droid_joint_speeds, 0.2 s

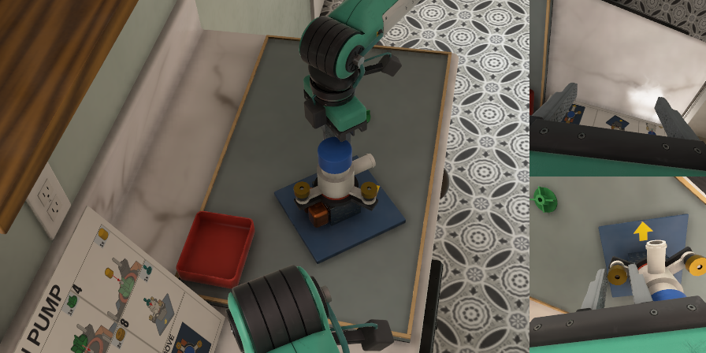R joints 93 55 -94 110 -89 88 -160, 552 -278 111, 0 0 -100, -56 83 0, 31. L joints 91 41 -77 103 -86 103 -117, 574 184 210, 0 0 -100, 0 100 0, 110. Torso joints 690. Base. Camera 495 464 980, 15 -60 -78, -99 -11 -10

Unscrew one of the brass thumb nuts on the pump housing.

[0.00, 0.00, 0.00, -0.01, 0.00, 0.00, -0.01, 0.64, 0.00, 0.00, 0.00, -0.01, 0.00, 0.00, 0.00, 0.00, 0.000, 0.000, 0.000, 0.00]
